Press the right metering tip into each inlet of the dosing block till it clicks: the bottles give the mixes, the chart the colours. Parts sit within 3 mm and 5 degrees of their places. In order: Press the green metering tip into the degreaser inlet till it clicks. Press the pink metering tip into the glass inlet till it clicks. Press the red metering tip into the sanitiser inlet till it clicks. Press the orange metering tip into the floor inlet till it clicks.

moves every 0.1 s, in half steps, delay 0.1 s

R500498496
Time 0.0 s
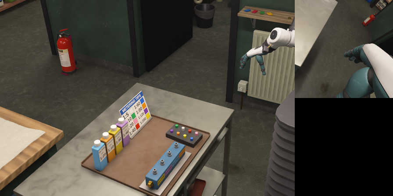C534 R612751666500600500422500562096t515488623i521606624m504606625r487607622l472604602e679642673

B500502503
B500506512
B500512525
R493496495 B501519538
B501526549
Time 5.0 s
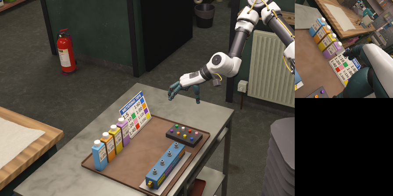C534 R520733595475596512404474507096t515488623i524605624m506606625r490540566l479539560e607656637

R474470595509514511500
R482478594509514509500
R490486592509514505500
R497496585508514501500
R500506578506514497500
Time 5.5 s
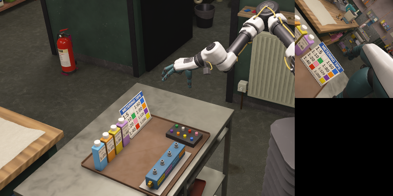C534 R516730617472594521406469515096t515488623i524605624m506606625r490540566l479539560e619677647

R503516568504510496500
R504522558502508496500
R505526548499506494500
R504528538499504492500
R503528528499502492500
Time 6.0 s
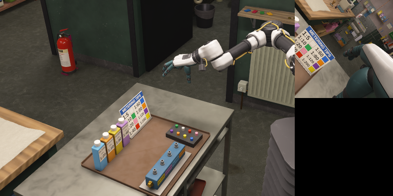C534 R517737632479595523406474521096t515488623i524605624m506606625r490540566l479539560e625699648

R504528520499502494500e507566491
R503526514497502494500e505568487
R501520508497500494500e503554488
R500514504e499532492
R500508500500500498500e501520494
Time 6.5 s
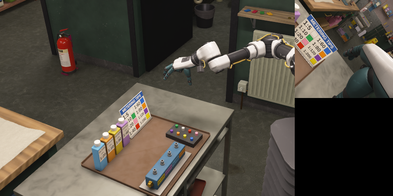C534 R518743635483596521405479522096t515488623i524605624m506606625r490540566l479539560e626712646

R500504498500500498500e502510496
hold
hold
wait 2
Rt500501500i500499500m500499500
R498498496500498500500t500512501i500485501m500488500
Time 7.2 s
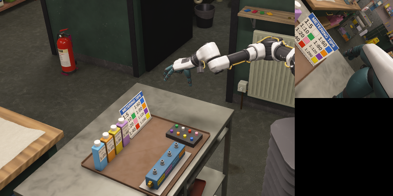C534 R519743636484596521405479522096t515488623i524605624m506606625r490540566l479539560e626713646

R497502494498496498500e498510498
R497506492496496496500t500514501i500487500m500488500
R497510488496494496500t500511500i500489500m500488500
R497514486496494496500t500512500i500488500m500488500
R496518484498494496500t500513500i500488500m500488500
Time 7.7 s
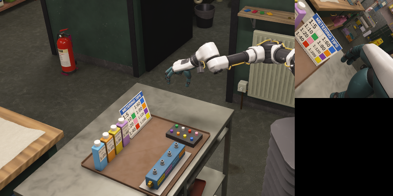C534 R518746634486598517403483518059t515509624i524581625m506585625r490540566l479539560e625719644

R494522481498494496500t500512500i500488500m500488500
R494526479495492494500t500510500i500488500m500488500
R495530476495492494500t500509500i500489500m500488500
R497532476496494496500t500509500i500495500m500489500
R495536474496494496500t500509500i500496500m500495500
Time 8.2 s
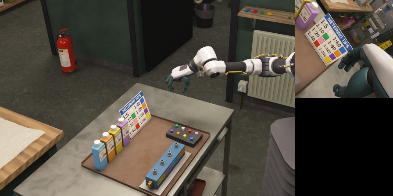C534 R517754629488599513402487513027t515524625i524566625m506567626r490540566l479539560e622734636

R495540472498494496500t500504500m500496500
R495542472498494496500t500500499i500499500m500499500
R495542472496494496500t500505499i499496499m500496499r500500499l500500499
R495542474495494494500t500502500i499500500m500499500l501500500
R495544474495492494500i500501500
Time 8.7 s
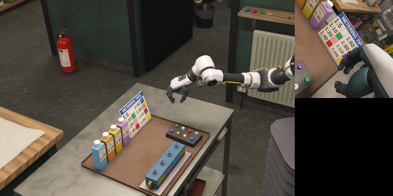C534 R516764623492599509401491508018t515530624i523563625m506563625r490540566l479539559e619747625

R497544476498492496500i501502500m500501500l500500501
R498544478498494496500
R498542480496494496500
R496538482496494496500
R497534486496494496500
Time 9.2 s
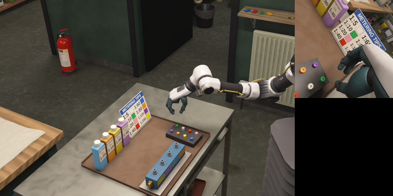C534 R515776618495600505400495502021t515529624i524565625m506564625r490540566l478539560e618754617

R499532490496494496500
R499528492496492496500
R499524494496492496500
R500518496498494496500
R500514498498494496500
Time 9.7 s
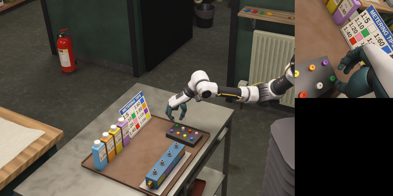C534 R515783616498600501400498497021t515529624i524565625m506564625r490540566l478539560e618755615

R500510498498496496500
R500506498498496498500
hold
hold
hold
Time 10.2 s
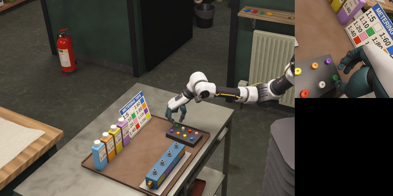C534 R515785616500600500400500494021t515529624i524565625m506564625r490540566l478539560e617755615

hold
hold
R502496498
R502494496
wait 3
R502508498
R502522498
R502528498
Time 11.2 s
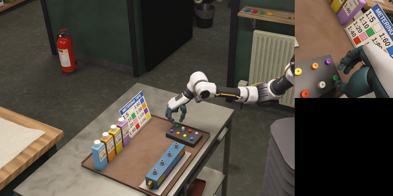C534 R515786616500600500400500494021t515529624i524565625m506564625r490540566l478539560e618756614

R502524496
R502516496
R500508498
R500502498500500500500
hold
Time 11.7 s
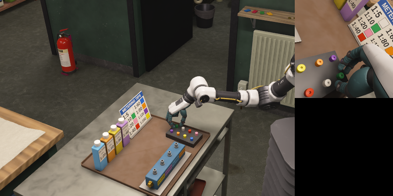C534 R515792616500600500400500494021t515529624i524565625m506564625r490540566l478539560e618757612

hold
Rt500505500i500496500m500496500
hold
Rt500505500i500496500m500495500
Rt500505500i500496500m500495500
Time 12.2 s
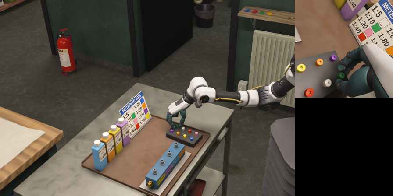C534 R515792616500600500400500494012t515534624i524561625m506560625r490540566l478539560e618757612

Rt500504500i500496500m500495500
Rt500505500i500496500m500495500
Rt500499500i499495500m500501500
Ri499495500
Rt500504499i499500500m500498499
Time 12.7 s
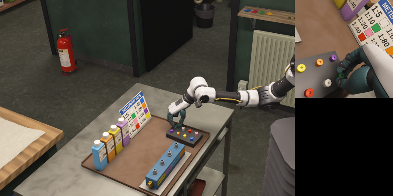C534 R515792616500600500400500494008t515534625i524556626m506558626r490540566l478539560e618757612

Rt501513497i499498499m500494498r500500499l501500499
Rt501516495i499497498m500492497r500500497l501500497
Rt501516495i499494498m500492497
R500490498i499493497r500500497l501500497
R500480498m499491496r500500497l501500497
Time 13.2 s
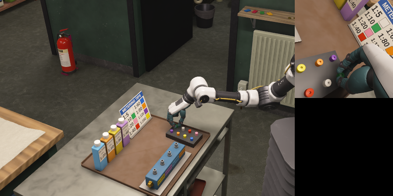C534 R515791616500600500400500494004t516538625i524556625m507558626r490540562l479539557e618757612

R501464488505500506500
R503452470512500519500t501515495r500500497l500500498
R502446443515500527500t501516494r500501497l500500498
R501444415513498527500t501517494m500491496l500500498
R497448398508498521500t501519493i498492497m500490495r500501498l500501498
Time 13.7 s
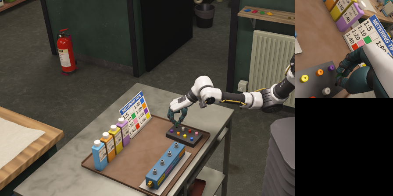C534 R515779604483598509402484493004t516538625i524556625m506557626r490540558l479539553e621762606

R494452392502498516500t501519492m500489495r500501498
R492458390497498506500t501520492l500501499
R491460392494498497500r500501499l500501499
R491468398491498487500
R491478412489498477500
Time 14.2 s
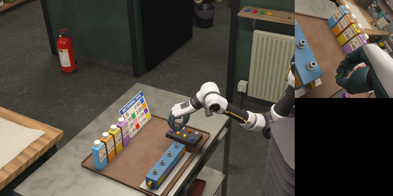C534 R513770577483598504402484492004t516538624i524556625m507557626r490542557l478541551e612770572

R493490434489500475500m499488494r499501499l500501499
R493500456492500479500
R498506478497500486500
R501504492
hold
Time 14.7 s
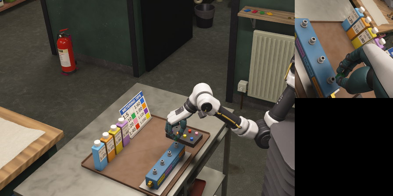C534 R512771570496600500400496493004t516538624i524556625m506557626r490542556l478542551e603767561

R502498498
hold
Rt501521492i498491497m499487494r500501500
R502504498t501522491m499487493
R502510498i498490496
R504512498
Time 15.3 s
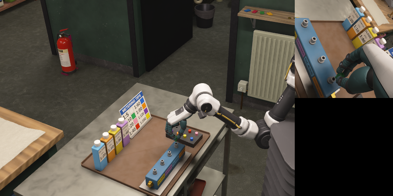C534 R512772570496600500400496492004t516538624i524556625m506557626r490543556l478542551e603767561

R502512498
R502514498
R502518498
R502522498
R502530498
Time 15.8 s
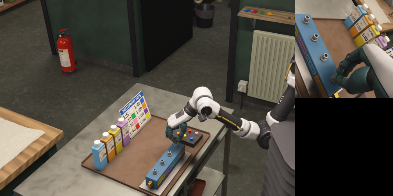C534 R512776570496600500400496493003t516538624i524556625m506557625r490543556l478542551e606768561

R502536498
R502542498i498492497m499487494
R502538498t502523490i498491496m499489495
hold
R500530498
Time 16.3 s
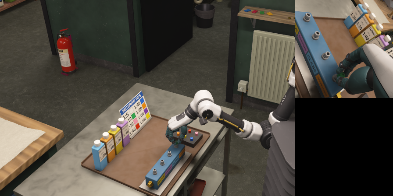C534 R512778570493600500400493493003t515538624i524555624m506557625r490543556l478542551e607768562

R500522498
R502520498
R502520498
hold
hold
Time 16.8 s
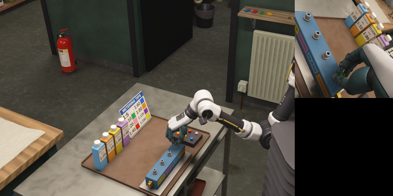C534 R512778570495600500400495493003t516538624i524555624m506557625r490543556l478542551e607768562

R500506498
R500496498
R500494498
hold
hold
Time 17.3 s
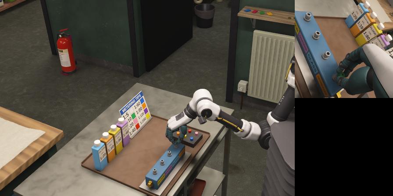C534 R512778570496600500400496492003t516538624i524556624m506557625r490543556l478542551e606768562

Rt501517494i498493498m500491497
Rt500506498i499498499m500497499
Rt500499500i500501500m500501500
Rt500497500i500503500m500503500
Rt500495500i500505500m500505500
Rt500492500i500508500m500507500r500498504l501498504
Rr500499504l500499503
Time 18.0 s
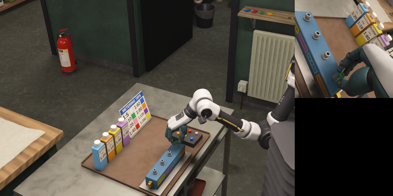C534 R512778570496600500400496492017t515531624i524563625m506564626r490542558l478541552e606768561

Rt500496500i500503500r500498507l501498506
R502494498m501500500r500500504
R502486498m500499500r500500504l500500503
R504476500502498502500r500500502l500500502
R511464509503490514500i500500501r500500502l500500502
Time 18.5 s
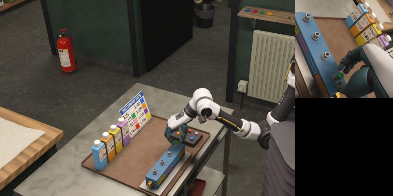C534 R512775570496600500400496492021t515528624i524565625m506565626r490541564l478540557e605768561

R524458522503484524500
R545472547505480528500r500499501
R561492566509478523500r500499501
R566512573510478515500l501499501
R562522570509480505500
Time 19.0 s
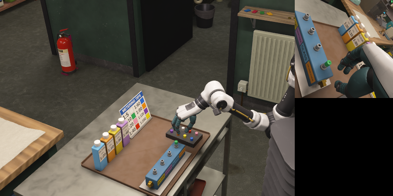C534 R524772584477597504406478473021t515528624i524565626m506564626r490540566l479539559e624770589

R557530564506480495500
R553534561505480487500
R544540556502480480500
R533542549499478472500
R522538534495482472500
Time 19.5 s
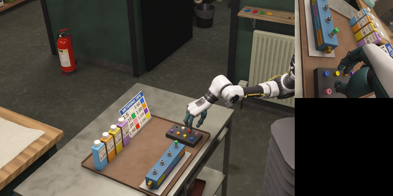C534 R536782599491600503410493456021t515528624i524565626m506564626r490540566l479539560e638746628

R510530519495486476500
R503520506496492484500
hold
hold
R500498498500500500500
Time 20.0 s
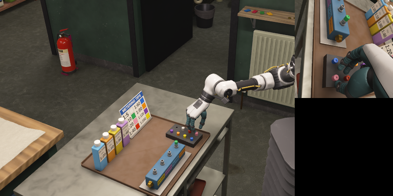C534 R537786600500600500412500452021t515528624i524565626m506564626r490540566l479539560e635743630

R500498498
R500500498
R498508498
R498518498
R500522496
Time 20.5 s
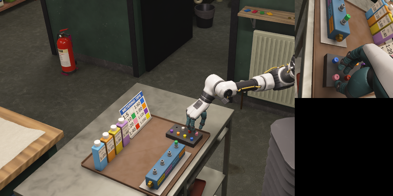C534 R537788600500600500412500452021t515528624i524565626m506564626r490540566l479539560e636745629

R500522496
R500518498
R500510498
hold
R500500498
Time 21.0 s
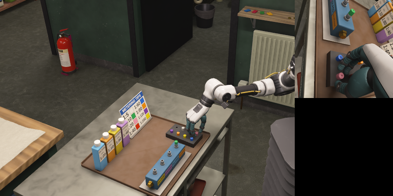C534 R537792600500600500412500452021t515528624i524565626m506564626r490540566l479539560e636749625

hold
Rt500505500i500494500m500495500
hold
Ri500493499m500494499
Rt499504500i500493499m500494499
Rt499504500i500494500m500495500
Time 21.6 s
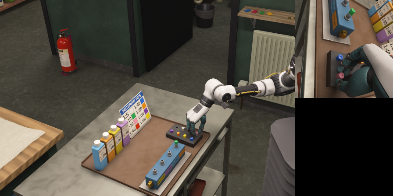C534 R537792600500600500412500452010t516533624i524558625m506559625r490540566l479539560e636749625

Ri500495500m500496500
Rt500503499i499499499m500499499
Rt501511496i498496497m500496497r500500498l500501498
Rt502518493i498493496m500493496r500500497l501500497
Rt502519493i498491497m500492496
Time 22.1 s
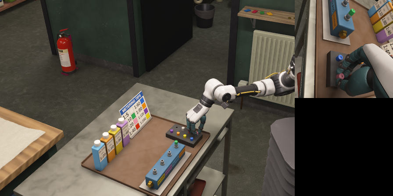C534 R537792600500600500412500452005t515536624i524555625m506556625r490540564l479539558e636749625

R500490498i498490497m499491496r500500497l501500497
R500478498r500500497
R497462492503500508500l500500498
R492444483506500521500i498491496r500500497l500500498
R480432464507500531500
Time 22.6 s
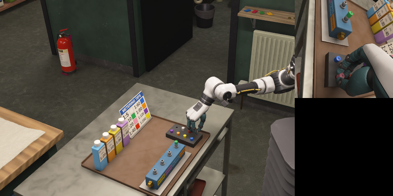C534 R536786599494600502412496452004t515536624i524554625m505556625r490540560l479539555e637745629

R466428441506500534500r500501497l500501498
R450434425501500530500
R439440416498500522500t502512496i499494498m500495497r500501498l500501498
R432448411497500512500r500501498
R428456409494500505500l500501499
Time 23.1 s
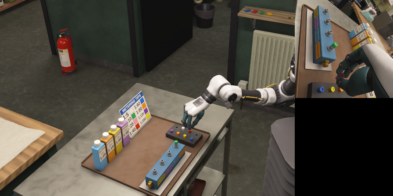C534 R523770582472596503415477452004t515536624i524555625m505556625r490541557l478540552e626765602

R428468407493500495500r499501499l500501499
R428478407493500487500
R432490413494500479500
R444508426497500472500i498493497m500494497r500502500
R460522448499500472500t502513495m500493497
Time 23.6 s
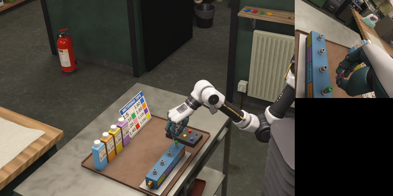C534 R507766560485599498413486453004t515536624i524555625m505556624r490542556l478541551e599765565

R481526472500500478500t502515495i497492497m500492497
R495520492501500486500t502514495i498493497m500493497
Rt501511497i498494498m500494498
R502500500
hold
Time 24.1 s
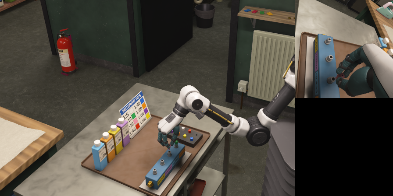C534 R504771557497600498412496453004t515536624i524555625m506556625r490543556l478541551e594762561

Rt502512496
R502498496t502514495i499492497m500494497
R504504496t502515495
R504510496m500493496
R504512496
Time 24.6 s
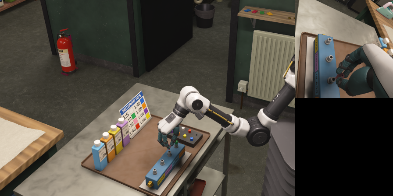C534 R504772557496600498412496453004t515536624i524554625m506556625r490543556l478541551e595763561

R502512498i497492497
R502514498
R502518498
R502522498
R502530498t502518493i498490496m500491496
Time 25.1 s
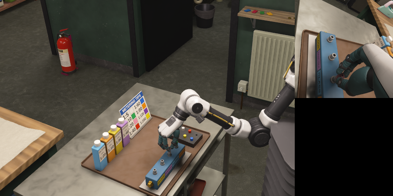C534 R504776557496600498412495453004t515536624i523555625m506556624r490543556l478541551e596763561

R502536498t502520492i498489495m500491495
R502542498
R502538498t503521492i498491496m499491496
hold
R502530498
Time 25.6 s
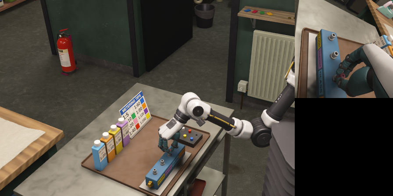C534 R504778557494600498412493453003t515536623i523553624m506555624r490543556l478541551e598764561

R502522498
R502520498
R502520498
hold
hold
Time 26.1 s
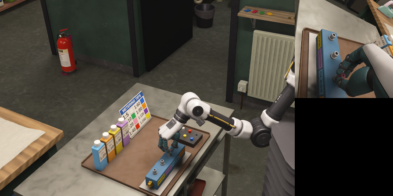C534 R504778557495600498412494453003t514536623i523553624m506555624r490543556l478541551e597764561

R502506498
R502496498
R500494498
hold
hold
Rt502515494i498493497m500493496
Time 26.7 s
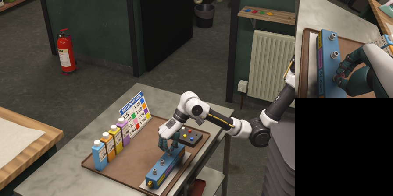C534 R504778557496600498412496453003t515536624i523554625m506556625r490543556l478541551e597764561

Rt501505499i499497499m500497499
Rt500499500i500501500m500501500
Rt500497500i500503500m500503500
Rt500496500i500505500m500505500
Rt500494500i500510500m500508500r500498503l500500503
Rr500499503l500499503
Rt501498500i500505500r500498506l501498506
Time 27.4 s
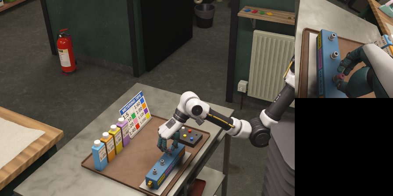C534 R504778557496600498412496453019t514529624i523563625m506564625r490542558l478541553e597764561

R502496498r500499503l501499504
R502486498l500500503
R504472500500498502500r500500502l500500502
R513458513501492514500
R524456534501486526500r500500502
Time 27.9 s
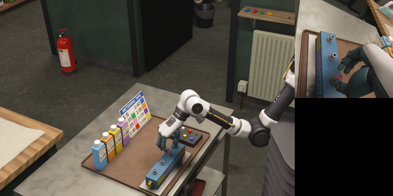C534 R505772558491600498414491450021t515529624i523565625m506565625r490541563l478540558e597764562

R541468562503484532500m501500501r500500502l501500501
R553482585507484529500
R559498596510482521500r500500502
R557508597511482513500r500499501l500499501
R555518597512482503500r500499501
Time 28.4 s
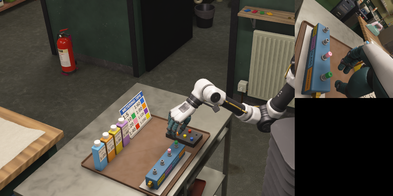C534 R517771581472596502425479437021t515529624i523565625m507565626r490540566l479539559e616765597

R552524593512484495500
R550532593508484485500
R546538590504484477500
R534544575501482470500
R522544556496482466500
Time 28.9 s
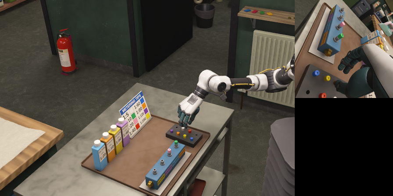C534 R529781602488599503434494426021t515529624i523565625m507565626r490540566l478539560e628742631

R511538531495486470500
R503528512494490481500
R502516500497494490500
R502504498
hold
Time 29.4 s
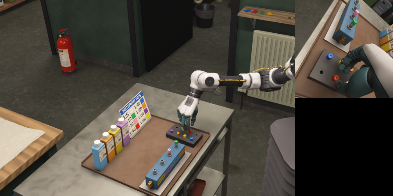C534 R530786605500600500438500421021t515529624i523565625m507565626r490540566l478539560e622744628

hold
hold
R500508498
R498516498
R500522498
R500522498
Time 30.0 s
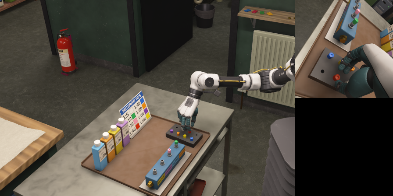C534 R530788605500600500438500421021t515529624i523565625m507565626r490540566l478539560e622746626

R500518498
R500510498
hold
hold
Rt500504501i500497501m500494500
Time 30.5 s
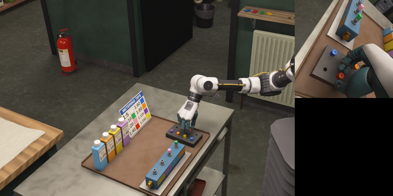C534 R530792606500600500438500422021t515529624i523565625m507565626r490540566l478539560e622748625

hold
Rt500504500i500496500m500494499
Rt500506500i500494500m500494500
Rt500506500i500494500m500494500
Ri500494500m500495500
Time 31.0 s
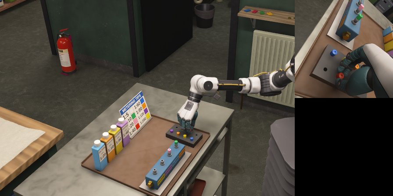C534 R530792606500600500438500422008t516535625i524558626m507557626r490540566l478539560e622748625

Rt499500499i500493499m500500499
Rt500509496i499496498m499495497l500501499
Rt501518494i499494497m499492496r500500497l501500498
Rt502518494l501501497
Rt502516495i499494498r500500497
